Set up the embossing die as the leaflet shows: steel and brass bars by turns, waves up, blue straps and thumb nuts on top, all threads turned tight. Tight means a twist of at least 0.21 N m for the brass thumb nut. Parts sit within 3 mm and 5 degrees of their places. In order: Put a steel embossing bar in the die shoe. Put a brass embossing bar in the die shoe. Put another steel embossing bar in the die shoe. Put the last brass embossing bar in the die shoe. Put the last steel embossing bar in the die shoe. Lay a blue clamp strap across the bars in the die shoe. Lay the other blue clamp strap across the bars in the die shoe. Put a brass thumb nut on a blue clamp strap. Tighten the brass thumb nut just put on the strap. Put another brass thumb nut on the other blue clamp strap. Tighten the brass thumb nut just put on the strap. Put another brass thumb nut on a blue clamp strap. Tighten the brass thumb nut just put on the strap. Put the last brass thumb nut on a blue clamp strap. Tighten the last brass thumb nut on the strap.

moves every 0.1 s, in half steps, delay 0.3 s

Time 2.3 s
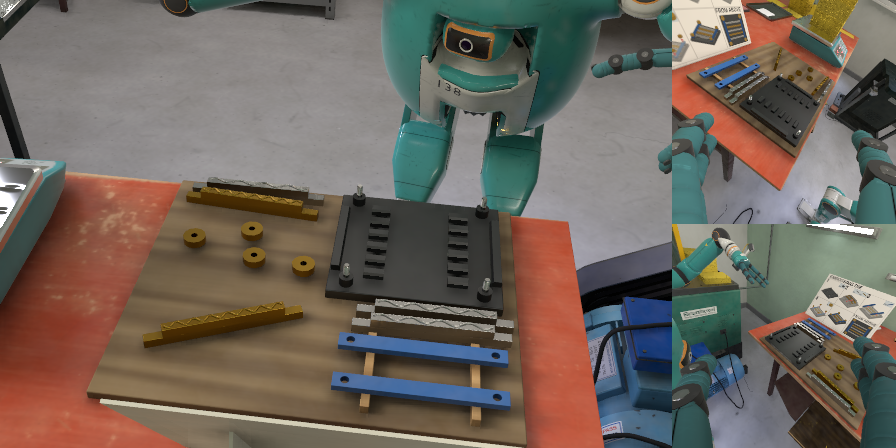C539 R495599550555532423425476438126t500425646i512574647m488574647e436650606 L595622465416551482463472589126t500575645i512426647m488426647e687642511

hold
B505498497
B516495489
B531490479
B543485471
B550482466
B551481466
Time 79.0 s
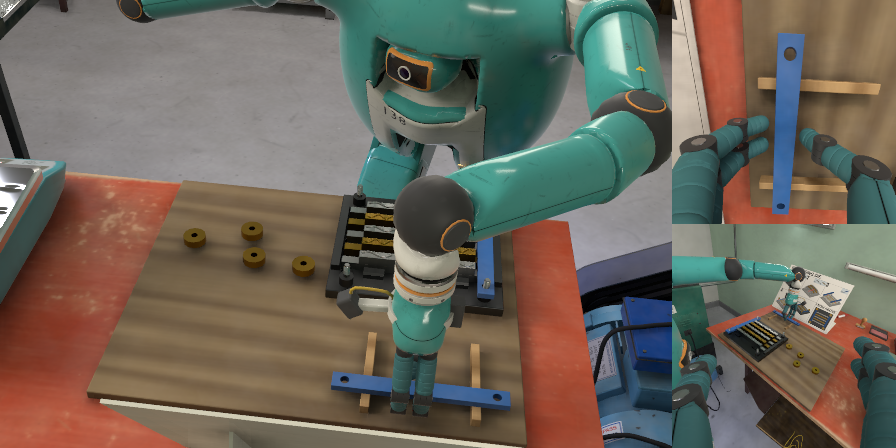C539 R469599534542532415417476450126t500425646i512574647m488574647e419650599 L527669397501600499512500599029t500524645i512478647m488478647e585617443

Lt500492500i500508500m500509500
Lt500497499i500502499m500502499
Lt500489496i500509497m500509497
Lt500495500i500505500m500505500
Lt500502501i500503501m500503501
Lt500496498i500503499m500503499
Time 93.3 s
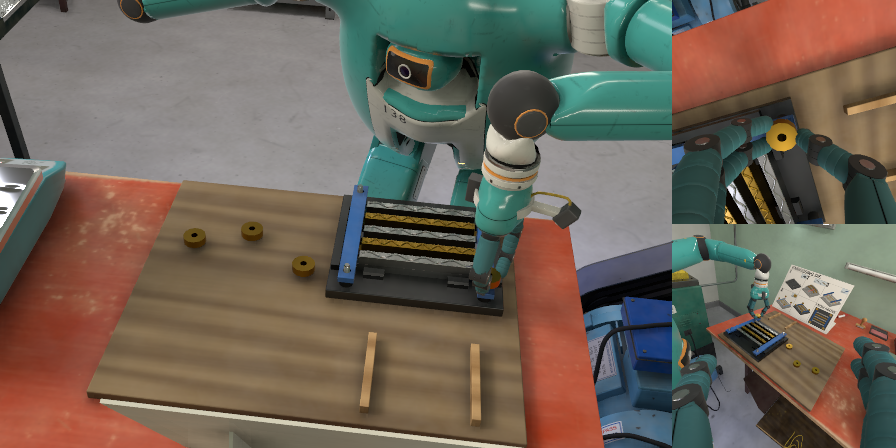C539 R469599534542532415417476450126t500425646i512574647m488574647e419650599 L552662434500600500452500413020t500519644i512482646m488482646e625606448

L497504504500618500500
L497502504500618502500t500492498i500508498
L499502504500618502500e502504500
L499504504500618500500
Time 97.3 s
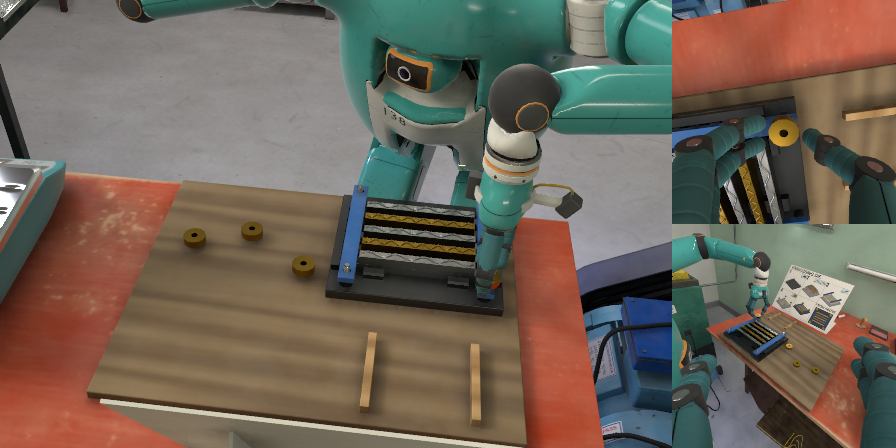C539 R469599534542532415417476450126t500425646i512574647m488574647e419650599 L552660435500600500478500402035t500526645i512475646m488475646e626604448

L502504500500390500500
L502508502500392500500t500496500i500503500m500504500
L500508502500390500500i500504500e500492502
L500506500500398498500t500496500m500504500
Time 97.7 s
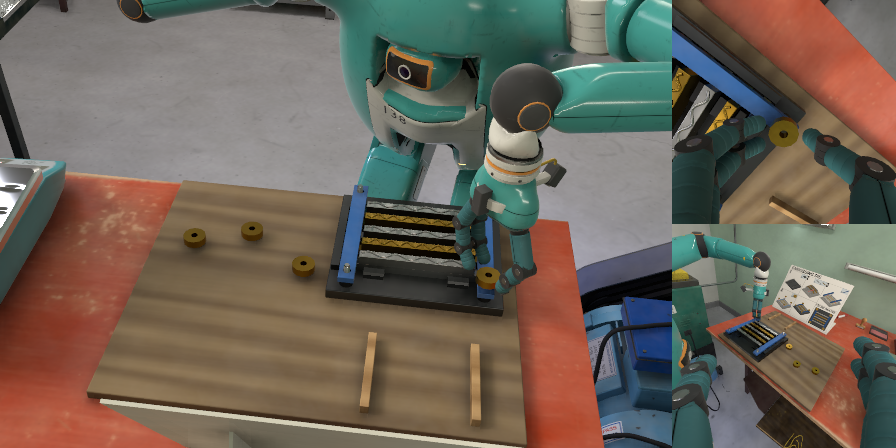C539 R469599534542532415417476450126t500425646i512574647m488574647e419650599 L552660435500600500557500418035t500526645i512475646m488475646e626603448

L500504500500436498500t500496500i500504500m500504500
L500500500500478500500t500496500i500504500m500504500
L500500500m500504500
Lt500498499i500501500m500501500
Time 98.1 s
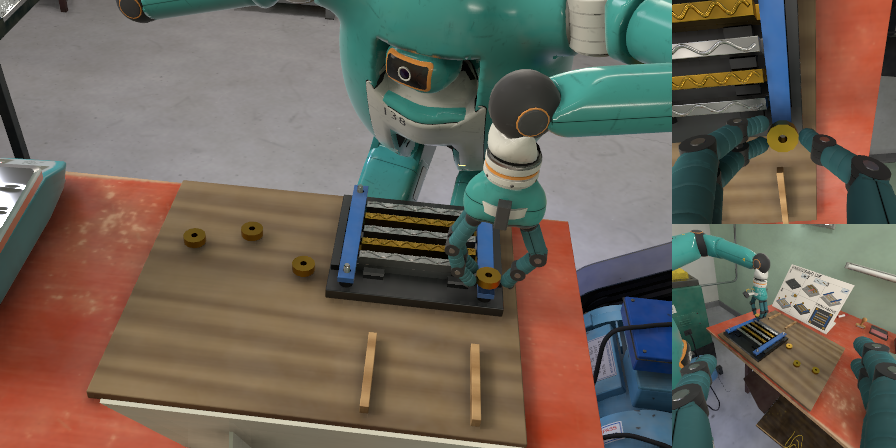C539 R469599534542532415417476450126t500425646i512574647m488574647e419650599 L552662435500600500598500480027t500522645i512478646m488478646e626602448

L500500502500508500500t500495498i500503499m500503499
L500500500500546500500t500490497i500506498m500506498
L498500500502588502500t500490497
L498500500502606502500t500493498i500504499
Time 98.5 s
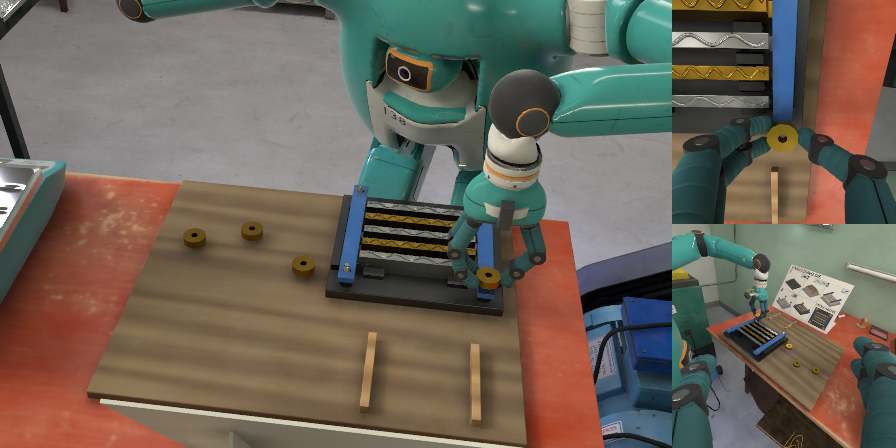C539 R469599534542532415417476450126t500425646i512574647m488574647e419650599 L552662435500600500599500484023t500521645i512480646m488481647e626602448

L498500500500610500500t500492497i500504499e498500500
L498500500498610500500t500491497i500505499m500506498
L498500502500610502500t500490497i500506499m500507498
L496500501500610502500
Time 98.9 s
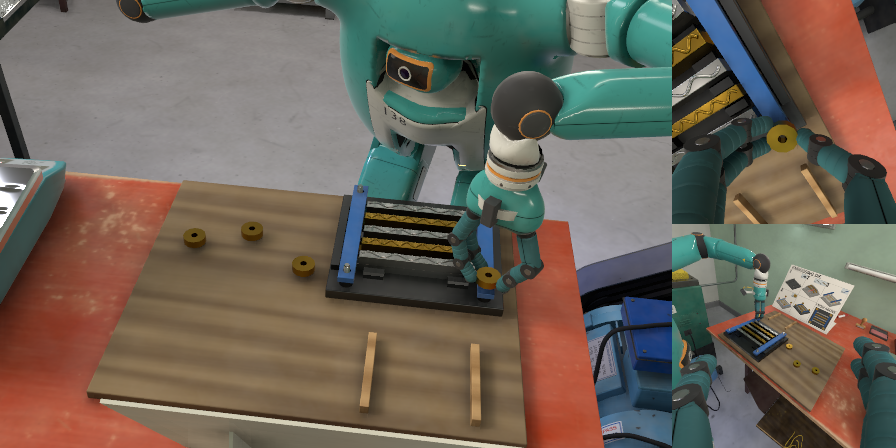C539 R469599534542532415417476450126t500425646i512574647m488574647e419650598 L552662435500600500570501428021t500519645i512482646m488482646e626604448

L496500501500610500500
L496500501500612500500e496504497
L497500504500612500500
L497500504500610502500
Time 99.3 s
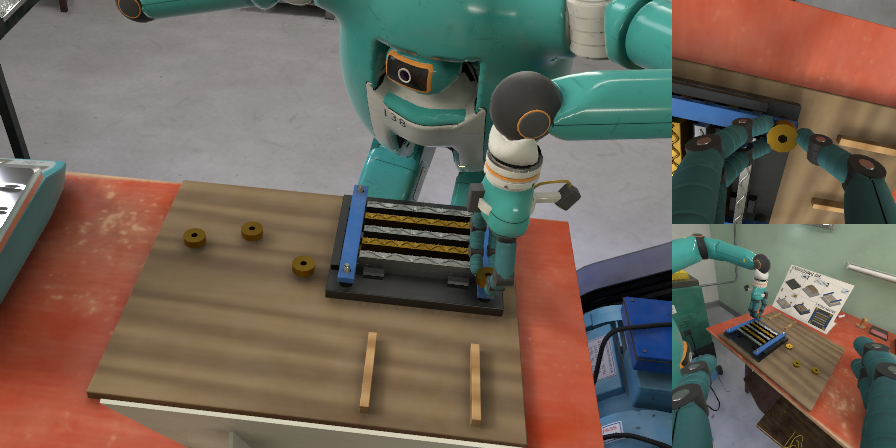C539 R469599534542532415417476450126t500425646i512574647m488574647e418650598 L552662434500600500494500400020t500519645i512482646m488482646e626605448

L497502504500610500500
L497500504500610500500e498504498
L497500504500610500500
L499500504500610500500
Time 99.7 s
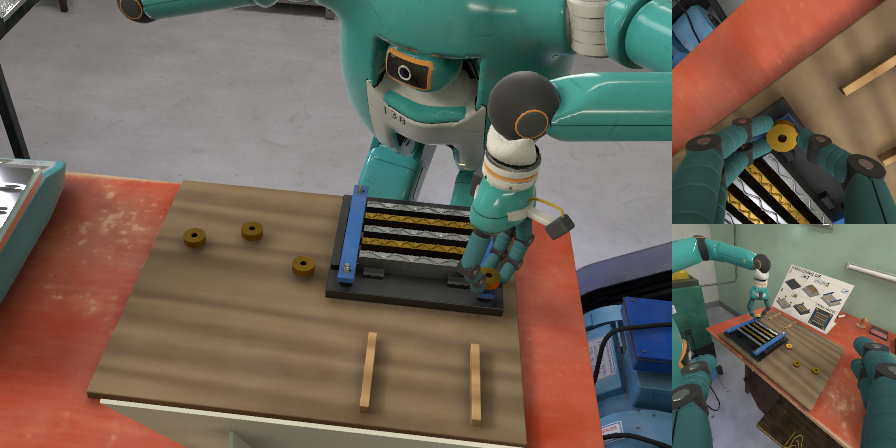C539 R469599534542532415417476450126t500425646i512574647m488574647e419650599 L552662434500600500422500437020t500519645i512482646m488482646e626606448

L499500504502610500500e502500498
L501502504502610500500
L501500504500610502500t500492497i500506498
L501500504500610502500
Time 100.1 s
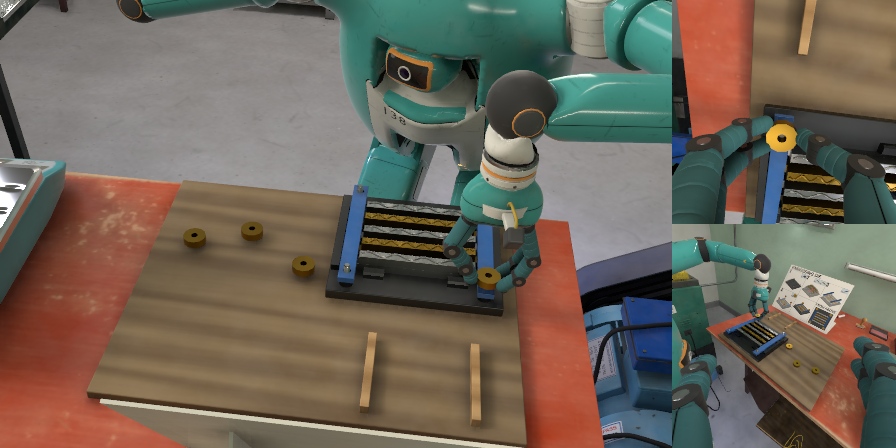C539 R469599534542532415417476450126t500425646i512574647m488574647e419650599 L552662435500600500401500515020t500519645i512482646m488482646e625607447

L502502502500610500500m500507498
L502502502500610500500e500502500
L502500502500610500500
L502500500500610500500
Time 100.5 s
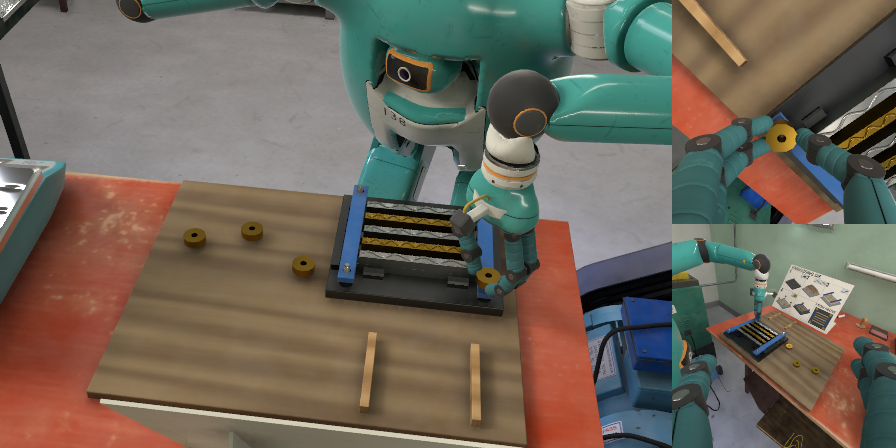C539 R469599534542532415417476450126t500425646i512574647m488574647e419650599 L552662435500600500444500583020t500519645i512482646m488481646e626608447

L502500500500610500500
L502500500500610500500
L502500500500610500500e502502500
L500500500502610500500
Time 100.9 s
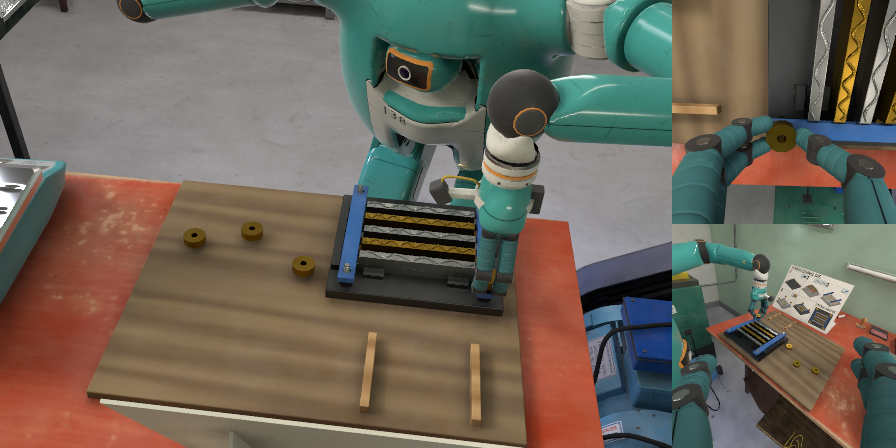C539 R469599534542532415417476450126t500425646i512574647m488574647e419650599 L552662435500600500524500597020t500519645i512482646m488481646e626609447

L500500500502602500500t500494498i500505498m500506498
L500498500500564500500t500498499i500502499m500502499
L500494500500516500500t500501500i500499500m500499500
L498490500500458500500t500502500i500498500m500498500e500490500
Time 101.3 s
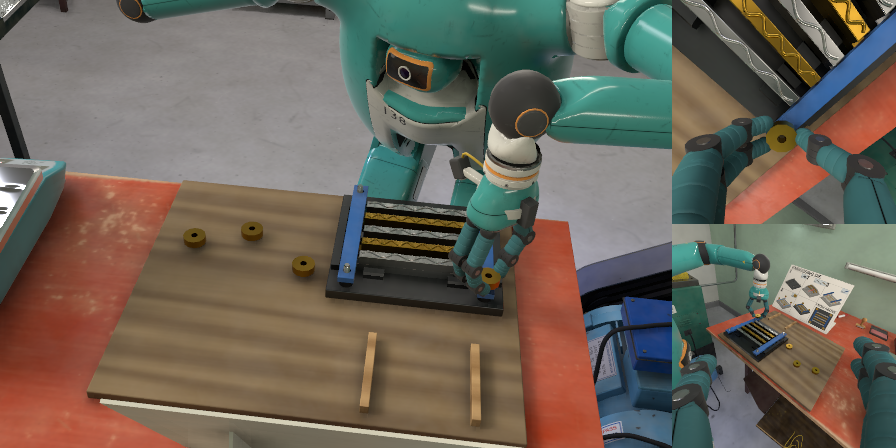C539 R469599534542532415417476450126t500425646i512574647m488574647e419650599 L552662435500600500587500549020t500519645i512482646m488481646e626610447

L498488502500412500500t500503500i500496500m500497500e500482502
L500490502500394500500t500503500i500495500m500496500
L498496500500392500500t500505500i500495500m500495500
L500504500500390498500
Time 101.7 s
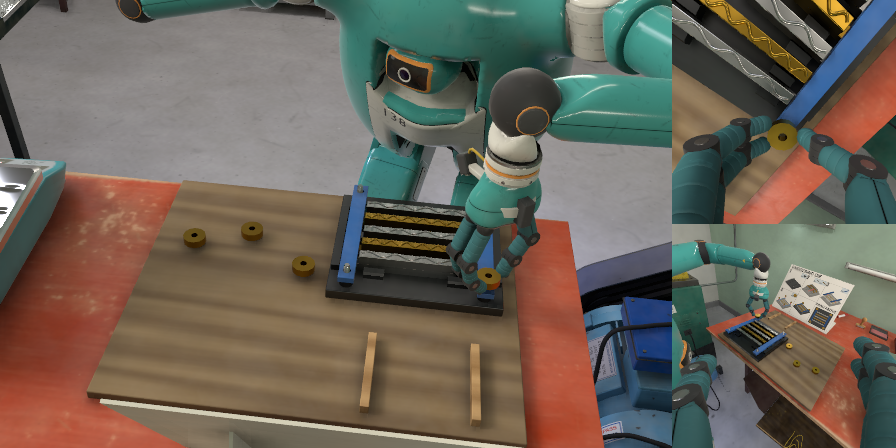C539 R469599534542532415417476450126t500425646i512574647m488574647e419650599 L552661435500600500585500553025t500522646i512480646m488480647e626610447

L498500500500390498500
L498500500500392500500
L500500500500390500500e500488500
L500500500500390498500
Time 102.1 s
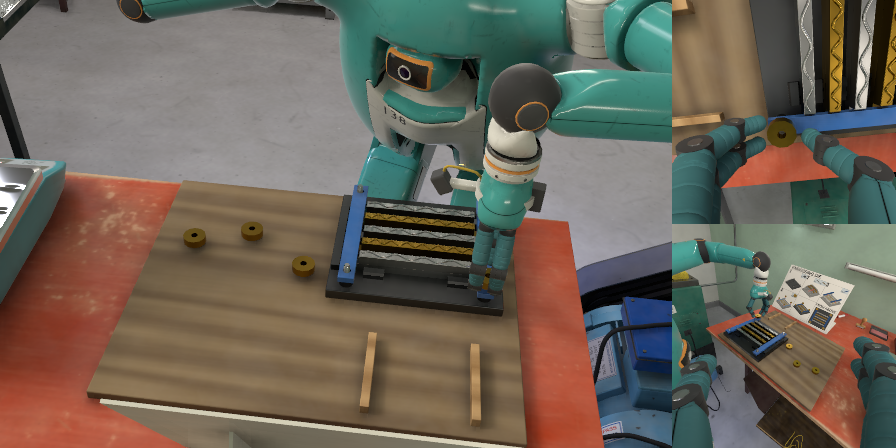C539 R469599534542532415417476450126t500425646i512574647m488574647e419650599 L552660435500600500518500598034t500526645i512475646m488475647e626609447

L498500500500392498500
L498500500500390500500
L500500500500390500500
L500500500500390500500e500490502
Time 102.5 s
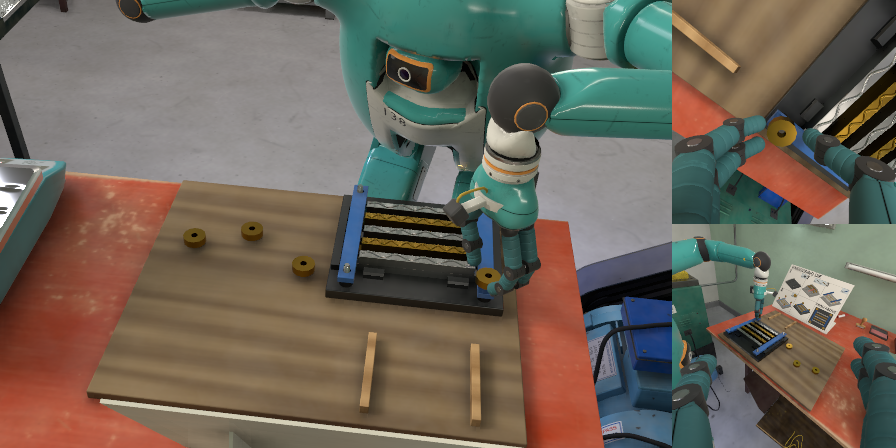C539 R469599534542532415417476450126t500425646i512574647m488574647e419650598 L552660435500600500440500580035t500527645i512475646m488474647e625607447

L498500498500390500500
L500500498500390498500
L502502498500390498500
L500500498500392498500
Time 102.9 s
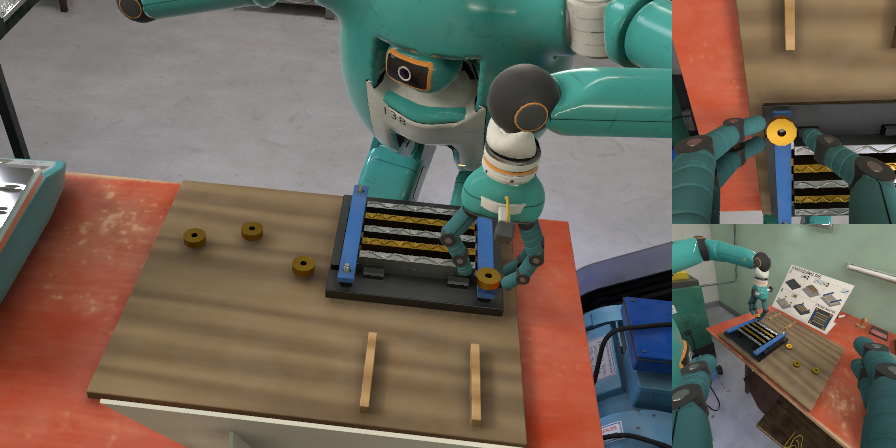C539 R469599534542532415417476450126t500425646i512574647m488574647e419650599 L551660435500600500400500510035t500527645i512475646m488474647e625606448

L500500498500392500500e500490502
L500500500500390500500
L502500500500390500500
L502500500500390498500
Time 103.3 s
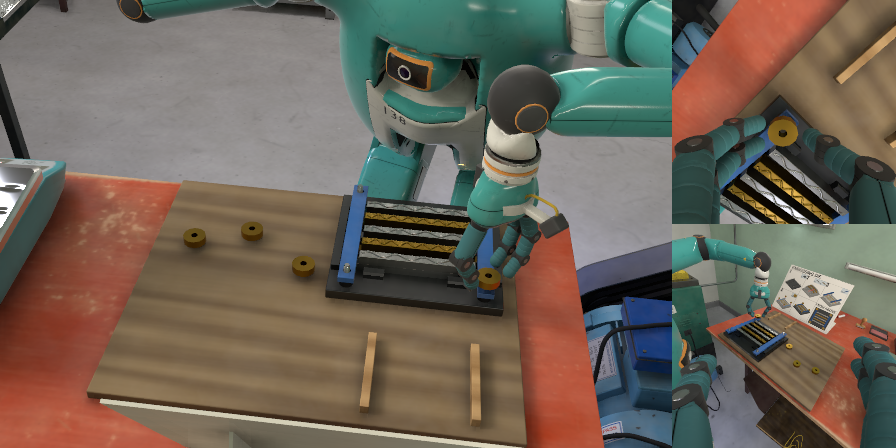C539 R469599534542532415417476450126t500425646i512574647m488574647e419650599 L552661435500600501425500433035t500527645i512475646m488474647e625605448

L502498498500390498500e498490502
L500500500500392498500
L502500500500390500500
L502502500500390500500
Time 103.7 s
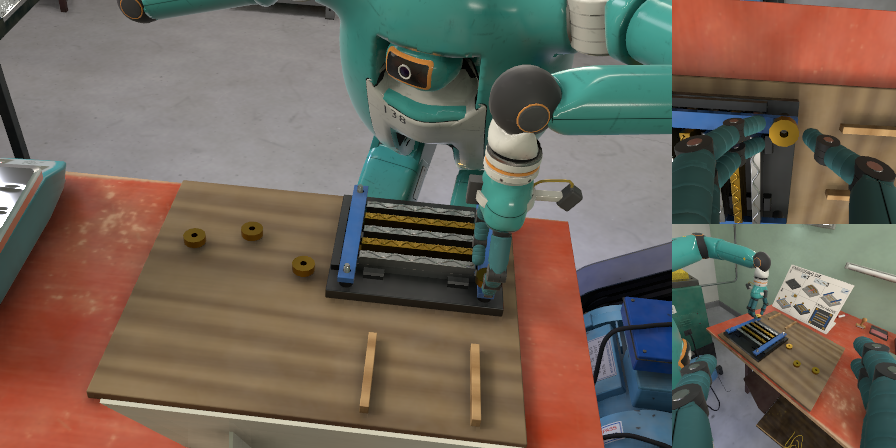C539 R469599534542532415417476450126t500425646i512574647m488574647e419650599 L552660435500600500499500400035t500527645i512475646m488474647e626604448

L502506500500390500500t500496500i500504500m500504500e500492502
L500508502500392500500t500495500m500505500
L500508502500398500500t500495500i500504500m500505500
L500506500500436500500t500495500i500504500m500505500
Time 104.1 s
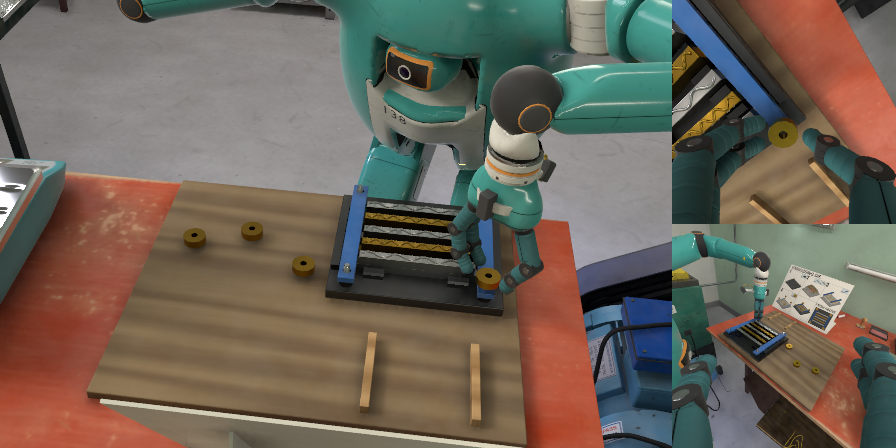C539 R469599534542532415417476450126t500425646i512574647m488574647e419650599 L552661435500600500573500432035t500527645i512475646m488474647e626602448

L500502500500478500500t500499500i500504500m500505500
Lt500499500i500500501m500501500
Lt500495498i500501499m500502499
L500500500500508500500t500491497i500504498m500505498
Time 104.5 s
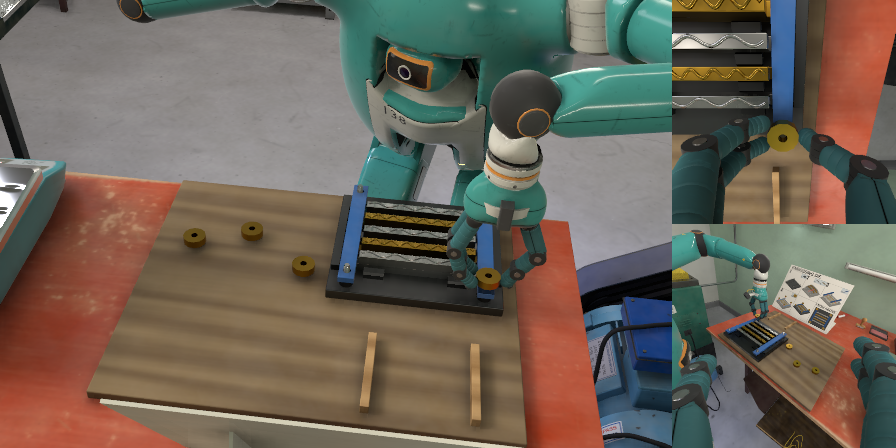C539 R469599534542532415417476450126t500425646i512574647m488574647e419650599 L552662435500600500599500484025t500522646i512480646m488480647e626602449

L500500500500546500500t500489496i500506497m500507497
L498500500500586500500e498500500
L498500500500606500500t500490497i500506499m500508498
L498498500500610500500i500506499m500507498
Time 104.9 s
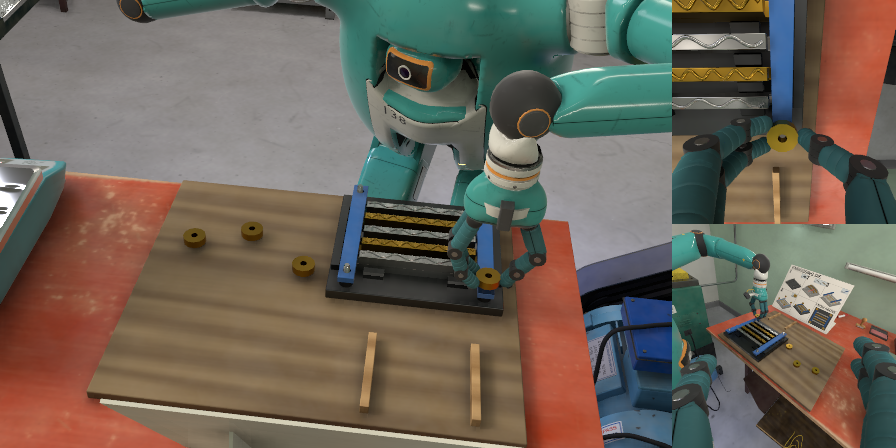C539 R469599534542532415417476450126t500425646i512574647m488574647e419650599 L552662435500600500597500478022t500520645i512481646m488481646e626602449

L498498500500610500500
L498500502500610500500t500489496
L498500502500610500500e498500500
L498500502500610500500
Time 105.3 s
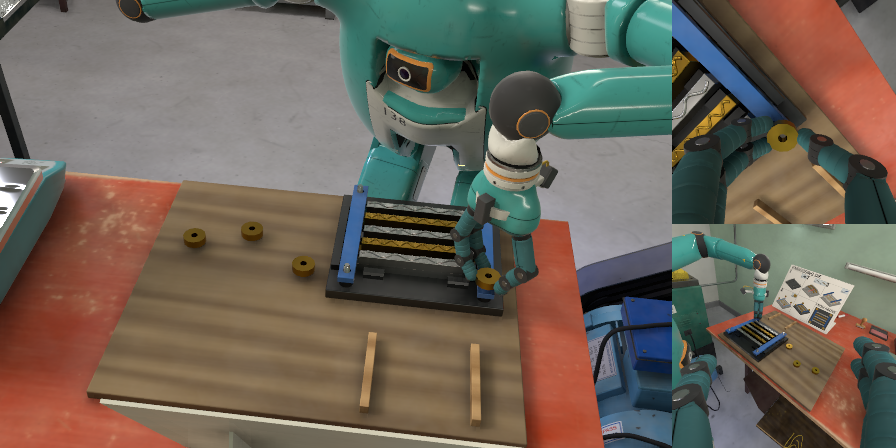C539 R469599534542532415417476450126t500425646i512574647m488574647e419650598 L552662434500600500553500415021t500520645i512482646m488482646e626603448

L498498502500610502500
L498500502502610502500
L497500504500610500500
L497500504500610500500e498502498
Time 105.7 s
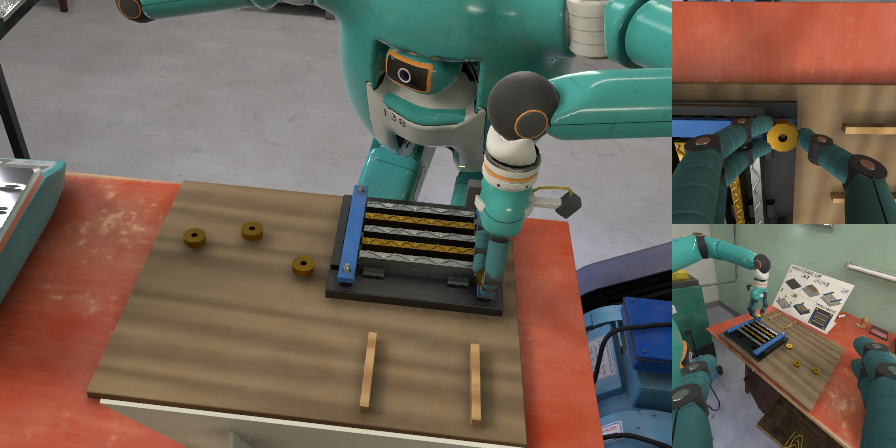C539 R469599534542532415417476450126t500425646i512574647m488574647e419650598 L552662434500600500473500404021t500520645i512482646m488482646e625604448

L500500502500610500500
L500500502500610502500
L500500502500610502500t500491497i500508497m500506498
L500500502500610500500e500500498
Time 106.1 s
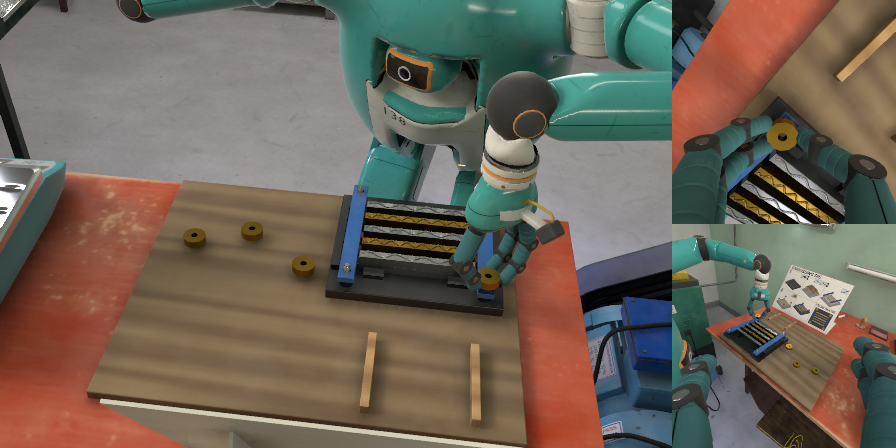C539 R469599534542532415417476450126t500425646i512574647m488574647e419650599 L552662435500600500411500454021t500519645i512481646m488483646e625606448

L500500502500610500500
L500500502500610502500
L500500502500610502500
L500500500500610500500
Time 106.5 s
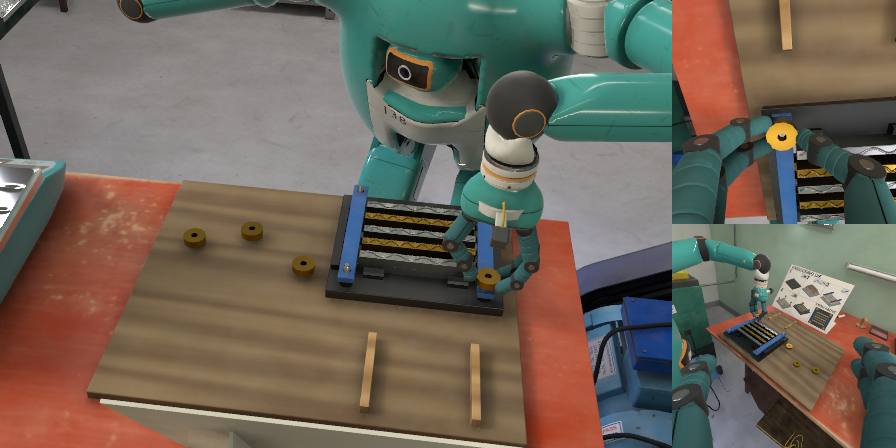C539 R469599534542532415417476450126t500425646i512574647m488574647e419650599 L552662435500600500406500535020t500519645i512480646m488483646e625607447

L500500500500610500500e500500500
L500500500500610500500
L500500500500610502500
L500500500502610502500
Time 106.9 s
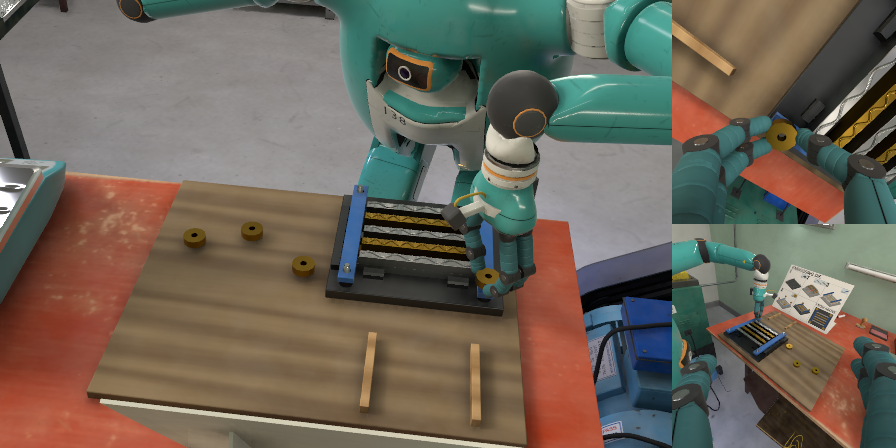C539 R469599534542532415417476450126t500425646i512574647m488574647e419650599 L552663435500600500462500593021t500519645i512480646m488482646e625608447

L500500500500610500500
L500500502500610500500e498498500
L498500502500612500500
L498500500500602500500t500494498i500507498m500505499
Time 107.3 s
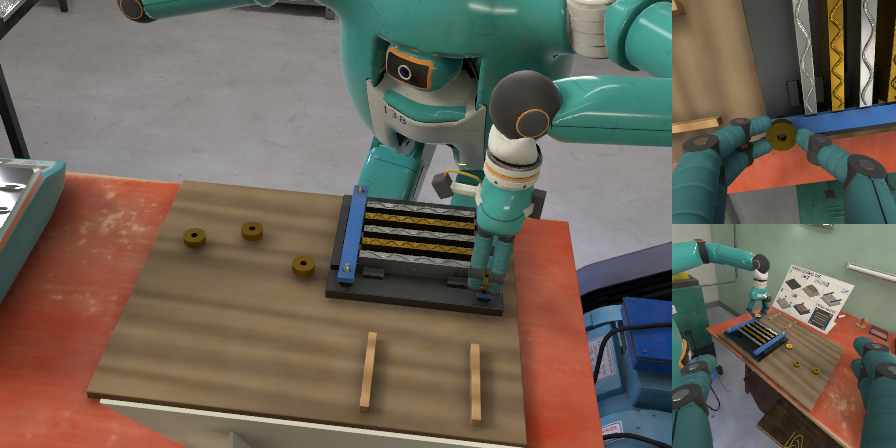C539 R469599534542532415417476450126t500425646i512574647m488574647e419650599 L552663435500600500542500591021t500519645i512480646m488482646e626609447

L498496502502564500500t500498499i500502499m500502499
L500494502502516500500t500501500i500499500m500499500
L500490502500458500500t500502500i500497500m500497500
L500488502500412500500t500502500i500496500m500496500
